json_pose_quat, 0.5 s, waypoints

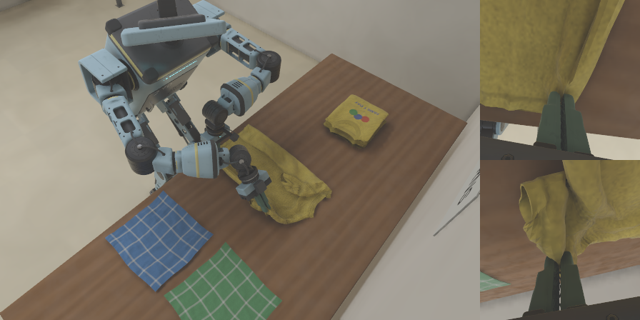R 749 -145 849, 65 -2 -76, 7 100 3, 4. L 435 -73 814, 4 -5 -100, -3 -100 5, 2. Base. Camera 1061 -679 1903, -39 47 -79, 74 67 4
{"right": {"position": [0.749, -0.145, 0.849], "rotation": [0.345, 0.036, 0.938, 0.002], "gripper": 0.004}, "left": {"position": [0.435, -0.073, 0.814], "rotation": [0.027, 0.999, -0.016, 0.023], "gripper": 0.002}, "base": [0.000, 0.000, 0.000]}

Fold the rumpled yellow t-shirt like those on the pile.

{"right": {"position": [0.752, -0.095, 0.882], "rotation": [0.348, 0.032, 0.937, -0.009], "gripper": 0.005}, "left": {"position": [0.437, -0.048, 0.833], "rotation": [0.053, 0.998, -0.015, 0.024], "gripper": 0.001}, "base": [-0.001, 0.000, 0.000]}
